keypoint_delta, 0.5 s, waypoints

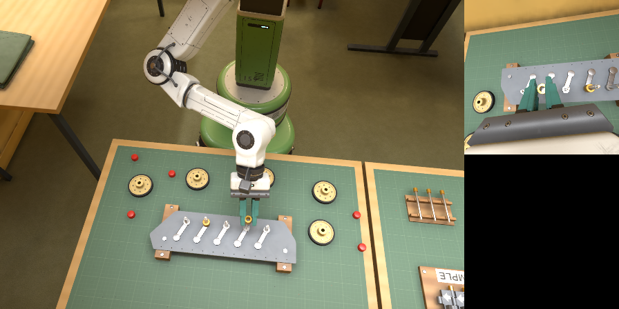R 54 829 298, -1 77 -64, -100 0 1, 18. Base. Camera 949, 1 86 51, 100 -1 0

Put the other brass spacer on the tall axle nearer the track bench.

R498507499482500500519500500
